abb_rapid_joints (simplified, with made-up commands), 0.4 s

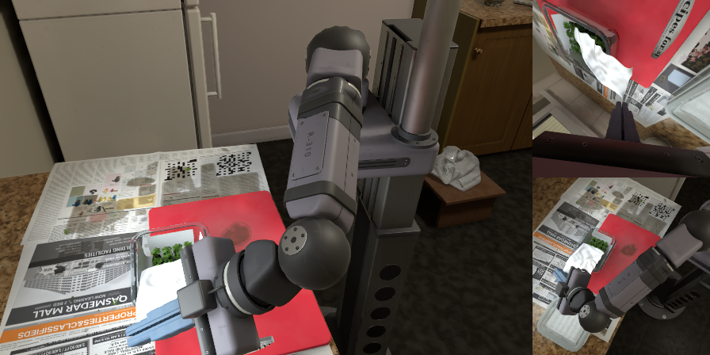R joints -73 63 50 -54 73 -111, 430 498 88, 75 -18 -63, -19 86 -48, 2. Torso joints 844. Camera 303 845 570, -8 -81 -58, -99 11 0
MoveAbsJ [-73.2,63.3,50.5,-53.9,73.0,-110.9], v10, fine, tool0;
g_MoveTo 1.6;
Set_torso [844.2];

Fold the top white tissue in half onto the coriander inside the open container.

MoveAbsJ [-73.3,64.2,48.9,-53.8,72.7,-111.8], v20, fine, tool0;
g_MoveTo 3.6;
